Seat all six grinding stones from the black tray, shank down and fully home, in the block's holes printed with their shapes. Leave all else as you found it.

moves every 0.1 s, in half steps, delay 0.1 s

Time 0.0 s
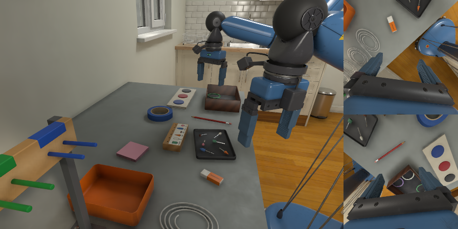C526 R544565461500600500429500570094e623516453 L550560343497600502594502533094e629525342

hold
R502498496498500502500 L500496498500500502500
R501494492498500504493 L500492496501498506500
R503486474493500513500 L497476490500492516500
R505472449484502524460 L494452483499488528500
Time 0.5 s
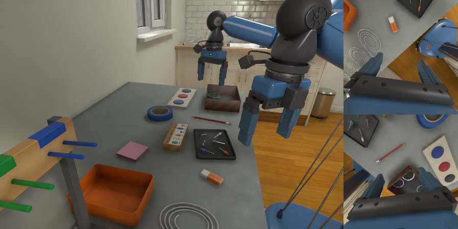C526 R543564459497600498429499570094e624517453 L550559342493600502594506535094e629526342

R510456421477502533460 L493424471500482540500
R511440392470502539460 L488400459502478552500
R513434378464504542460 L487386455502476558500
R513434374460502540464 L487384453502476560500
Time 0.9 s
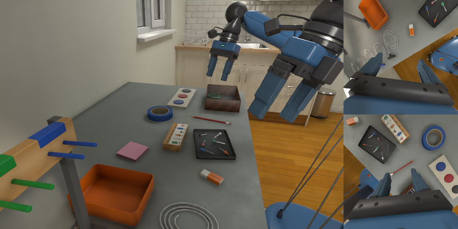C526 R545554439471594480431494572048e636523450 L548540335460592498580536548094e638528341

R510442390461500534500 L486398459502480554500
R507454415465500526500 L487420469501482544500
R502470445474500517500 L490448481499488532500
R501484472485500510500 L495474490500494518500
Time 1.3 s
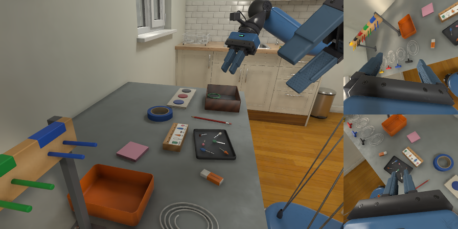C526 R548542418451576457433498574019e650527448 L546520327430571491554561558094e647529341

R501494488492500505500 L498490496
L498496498
L500498500500500502500
L500500500
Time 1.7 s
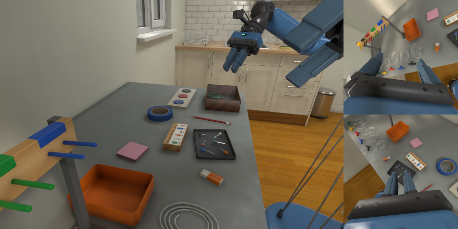C526 R548541415449572453433500574019e653528448 L545517326426567489549564559094e649529341

hold
hold
R500504500 L500502500
R500510500e500510500 L500510500e500510500
R500520500e500524500 L500522500e500524500
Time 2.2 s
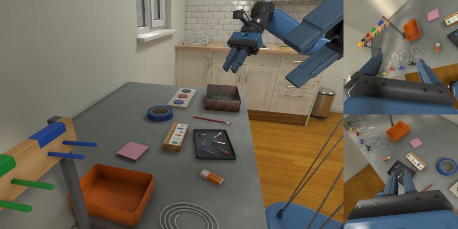C526 R548541415449572453433500574019e653528448 L545518326426566490549564559094e650529341

R500530500e500534500 L500532500e498534500
R500538500e500538500 L500538500e500538500
R500548500e504540500 L500546500e506540501
R500550500e504540500 L500550500e508540501
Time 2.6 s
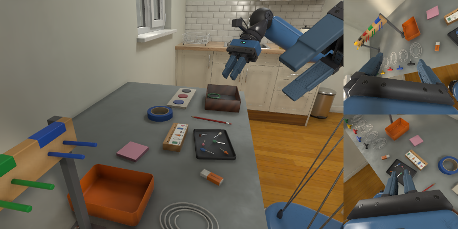C526 R548548415449572453433500574019e653534448 L545525326426566490549564559094e650536341

R500542500e502540500 L502544500e504540502
R500538500e500540500 L502538500e500540500
R500538500e500540500 L500538500e498540500
R500540500e502540500 L500540500e500540500
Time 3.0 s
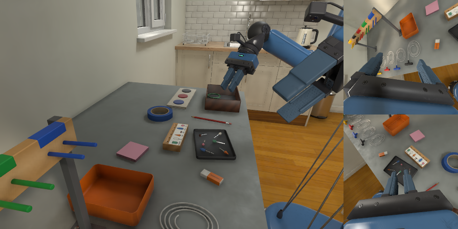C526 R548558415449572453433500574019e653543448 L545535326426566490549564559094e651545342

R500538500e500540500 L500538500e498540500
R500540500e500540500 L500538500e498540500
R500540500e502540500 L500540500e500540500
R502538500e502540500 L500538500e500540500
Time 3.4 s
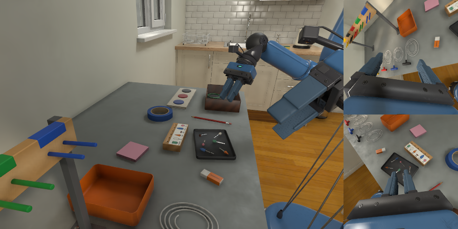C526 R548567415449572453433500574019e653552448 L545544326426566490549564559094e651554342

R502538500e502540500 L500538500e500540500
R500540500e500540500 L500540500e500540500
R500540500e500540500 L502540500e500540500
R500536500e500540500 L502538500e498540500
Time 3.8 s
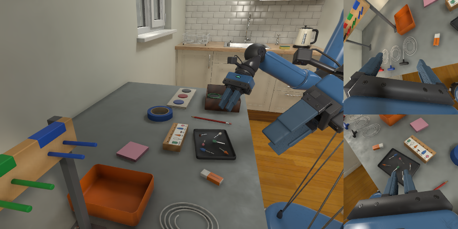C526 R548576415449572453433500574019e653561448 L545553326426566490549564559094e651563342

R500538500e500540500 L500538500e498540500
R500540500e500540500 L500540500e500540500
R500540500e500540500 L500538502e500540500
R500538500e500540500 L500538502e498540500
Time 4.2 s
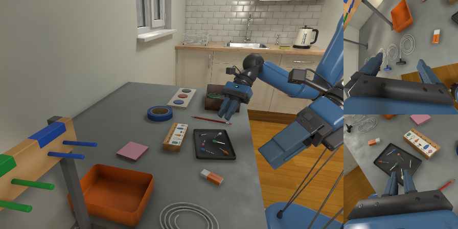C526 R548585415449572453433500574019e653570448 L545562326426566490549564559094e651572342

R500534502e498540500 L500534500e496540498
R500524500e496538500 L500526500e490538499
R500514500e498524500 L500514500e492524499
hold
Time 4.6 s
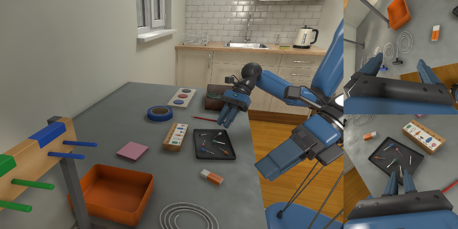C526 R548593415449572453433500574019e653579448 L545569326426566490549564559094e650581341

hold
hold
hold
hold
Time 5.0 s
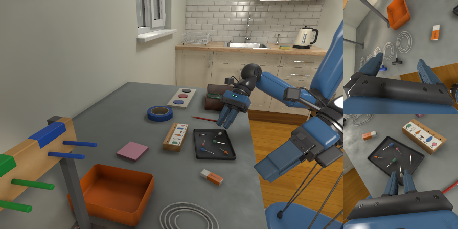C526 R548593415449572453433500574019e653580448 L545570326426566490549564559094e650581341

R495510494500500500497
R491518491
R489520491
R491520491
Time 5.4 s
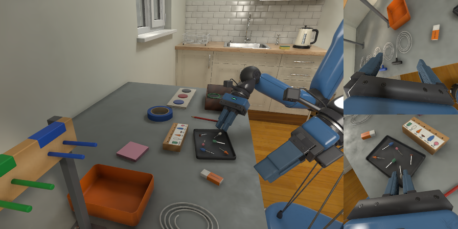C526 R547596414449572453433500574016e652580448 L545570326426566490549564559094e650581341

R493516493
R495510494
R498506498
hold
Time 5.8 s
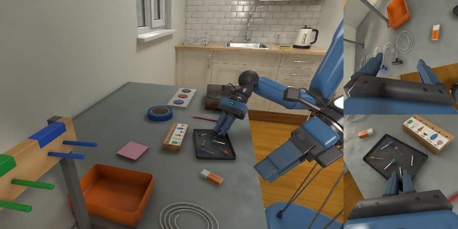C526 R545599412449572453433500574016e652580447 L545570326426566490549564559094e650581341

hold
R500500500500502500497
R500500500500500500496
hold
hold
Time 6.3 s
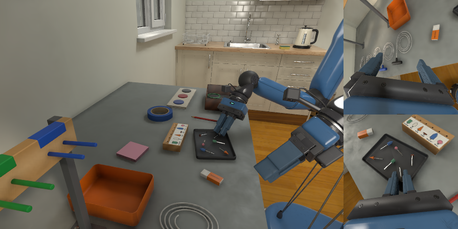C526 R545599412449572454433500574016e652580447 L545570326426566490549564559094e650581341

R500500500500500500497
hold
R500500500500502500497
hold
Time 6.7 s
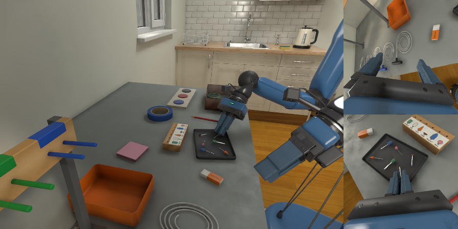C526 R545599412449572453433500574009e652580447 L545570326426566490549564559094e650581341

hold
hold
R502496502
R504490504
R509478507500498500500
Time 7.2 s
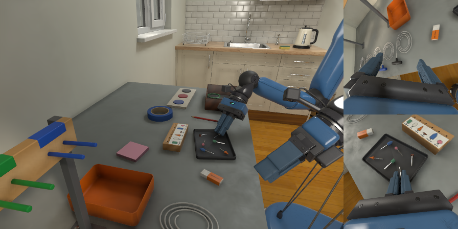C526 R546599413448572454433500575009e652580447 L545570326426566490549564559094e650581341

R509468509504496502500
R499464506517488508500
R486468498530478513500
R470478487544466517500
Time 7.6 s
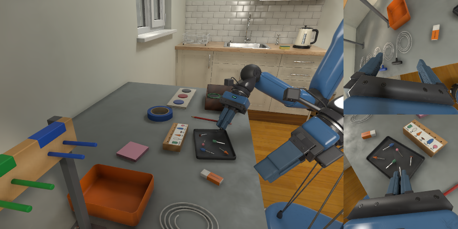C526 R547593414448573456430494571009e651580447 L545570326426566490549564559094e650581341

R456484481557456522500
R447486478563448523500
R445488478565446521500
R443488478566446519500
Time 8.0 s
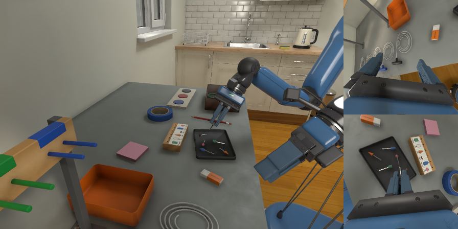C526 R538589410448580470416459535009e639576443 L545570326426566489549564559094e650581341

R443488478566444517500
R446490480566442515500
R444490482568442513500
R444490484570442511500
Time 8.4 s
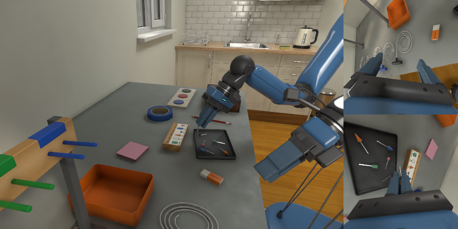C526 R525587405445583489421445472009e627570435 L545570326426566489549564559094e650581341

R444490484569442507500
R444492486567442505500
R449494489565446503500
R455500493555458502500
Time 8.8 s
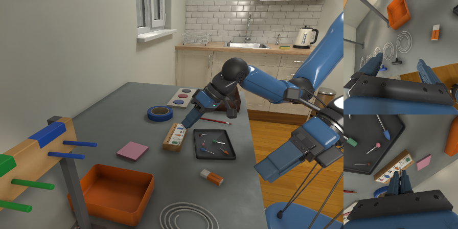C526 R512585402441580507450470419009e617562427 L545570326426566489549564559094e650581341

R462508498540468502500
R470514501522482500500
R480518502508494499500
R488514503
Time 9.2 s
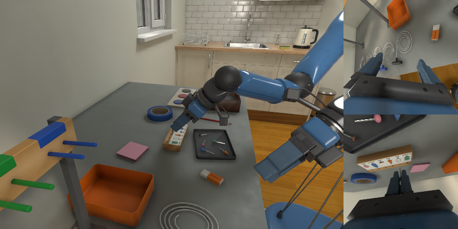C526 R503586401437576517473499404009e612556423 L545570326426566490549564559094e650581341

R494508503
hold
hold
R502502500
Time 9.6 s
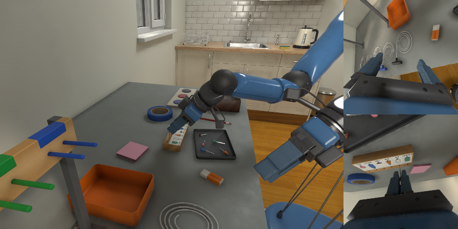C526 R501588401437576517473499404009e611555423 L545570326426566490549564559094e650581341

R502506500
hold
R500504500
R500504500
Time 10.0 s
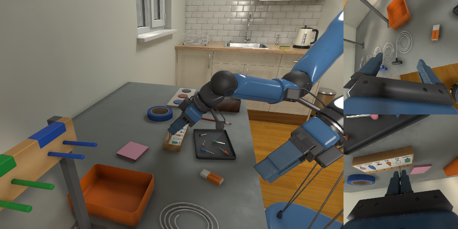C526 R502589401437576517473499404009e611556423 L545570326426566490549564559094e650581341

R500504500
hold
R502504500
hold
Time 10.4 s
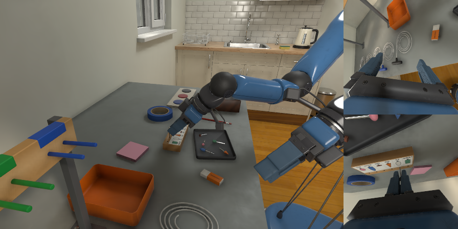C526 R501590401437576517473499404009e611556423 L545570326426566490549564559094e650581341

hold
hold
R500506500
R500512500
R500512500
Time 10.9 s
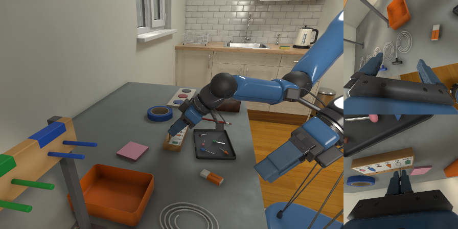C526 R502591401437576517473499404009e611556423 L545570326426566490549564559094e650581341

R500510500500500500505
R500506500
hold
hold
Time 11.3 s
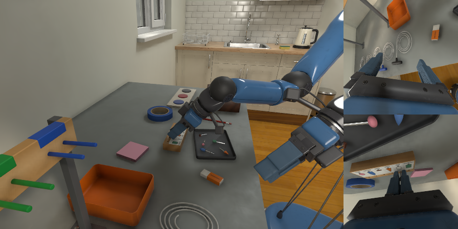C526 R501593401437576517473499404009e611556423 L545570326426566490549564559094e650581341

hold
hold
R504496500
R508490499
R518480496
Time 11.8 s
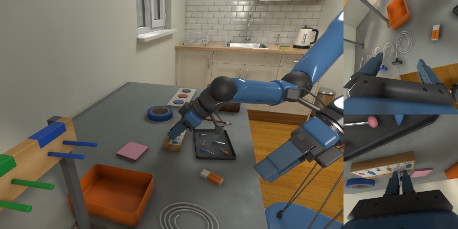C526 R502593401437576517473499404014e611556423 L545570326426566490549564559094e650581341

R530472495499500494500
R540472494496502482500
R546480497492506467503
R554490500488508449500
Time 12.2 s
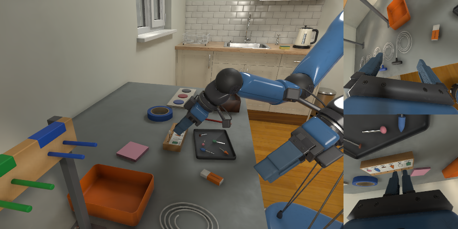C526 R508588400442580516473500404014e613558423 L545570326426566490549564559094e650581341

R562498501485506433504
R569504503480504426500
R571504504480502426500 L500500500
R555502506483500437500
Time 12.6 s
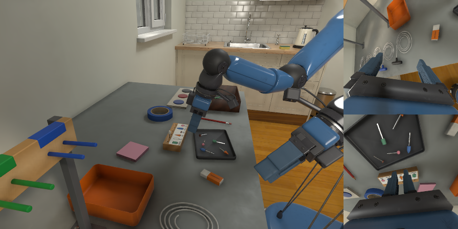C526 R521588400485598508469503405018e603548423 L545570326426566490549564559094e650581341

R539502504487500451500
R530502501488500459500
R528500503488498461500
R530504503486498465500
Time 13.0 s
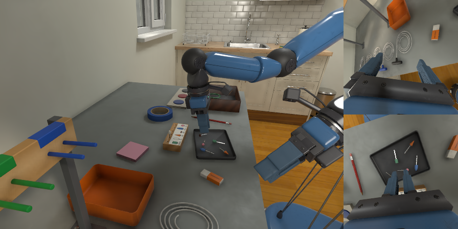C526 R531588401525597498471505404018e593535426 L545570326426566490549564559094e650581341

R534510502485498473500
R530516503486498485500
R520520500493498495500
R510516499498500498500
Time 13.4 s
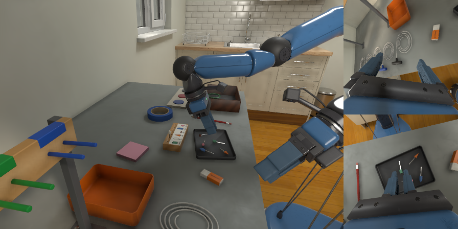C526 R538591402544589489474501403018e589529428 L545570326426566490549564559094e650581341

R504510498
R502506500
hold
hold
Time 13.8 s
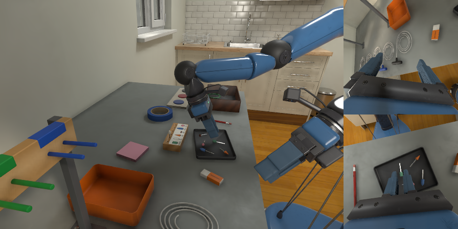C526 R539593401545589488474500403018e590531428 L545570326426566490549564559094e650581341

R504508500500498500500
R508520499
R510524497
R508522497
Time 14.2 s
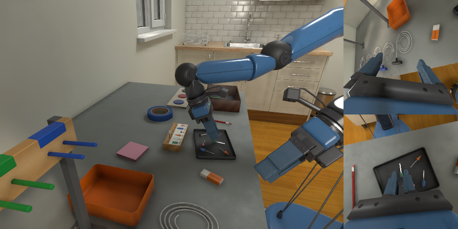C526 R540596401545589488475500403018e590532428 L545570326426566490549564559094e650581341

R506518497
R504512500
hold
hold
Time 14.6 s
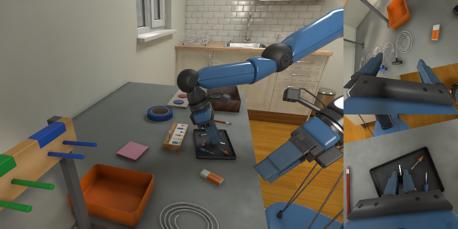C526 R542600401545589488475500403018e591533428 L545570326426566490549564559094e650581341

R502500500500500500497
hold
hold
R500500500500500500496
